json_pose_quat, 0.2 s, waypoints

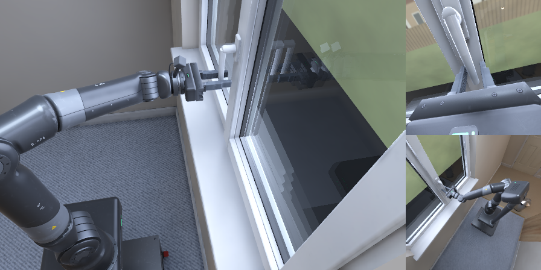R 534 252 1324, 100 -1 -1, -1 -100 -1, 31. Camera 337 -356 1841, 14 62 -77, 98 -19 3
{"arm": {"position": [0.534, 0.252, 1.324], "rotation": [0.001, -0.709, 0.006, -0.705], "gripper": 0.031}}

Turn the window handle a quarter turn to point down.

{"arm": {"position": [0.528, 0.252, 1.324], "rotation": [0.004, -0.707, 0.007, -0.707], "gripper": 0.067}}
